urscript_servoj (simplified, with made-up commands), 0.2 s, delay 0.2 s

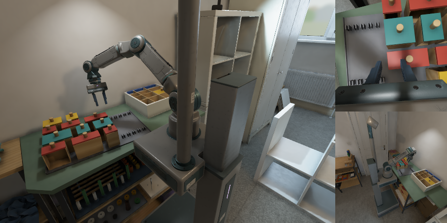R joints 8 56 42 72 -19 83 -138, 582 176 180, -41 8 -91, 18 98 0, 42. Torso joints 611. Base. Camera -382 501 617, 65 -59 -48, -68 -74 -2
servoj([0.1334, 0.9786, 0.7277, 1.2490, -0.3389, 1.4536, -2.4120])
rq_move(159)
set_torso([0.611])
set_base([0.000, 0.000, 0.0000])

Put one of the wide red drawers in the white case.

servoj([0.0293, 1.0348, 0.7261, 1.1785, -0.3433, 1.4582, -2.3667])
set_base([0.000, 0.000, -0.0001])
